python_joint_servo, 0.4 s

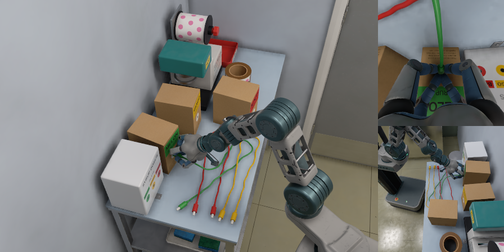R joints 17 -10 24 122 -11 -11 -58, 729 -50 870, 71 10 -70, 39 77 51, 9, tips 0 -20 155, 20 0 155, 0 8 150, -8 0 150. Torso joints 535. Camera 108 650 2089, 41 -52 -75, -82 -57 -5
arm.servo_j([0.301, -0.174, 0.427, 2.133, -0.193, -0.195, -1.007])
arm.gripper.move(0.009)
arm.move_thumb(0.000, -0.020, 0.155)
arm.move_index(0.020, 0.000, 0.155)
arm.move_middle(0.000, 0.008, 0.150)
arm.move_ring(-0.008, 0.000, 0.150)
torso.move(0.535)

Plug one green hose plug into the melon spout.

arm.servo_j([0.277, -0.163, 0.514, 1.994, -0.185, -0.159, -0.988])
arm.gripper.move(0.000)
arm.move_thumb(0.000, 0.009, 0.136)
arm.move_index(-0.022, 0.000, 0.120)
arm.move_middle(0.000, -0.020, 0.125)
arm.move_ring(0.020, 0.000, 0.125)
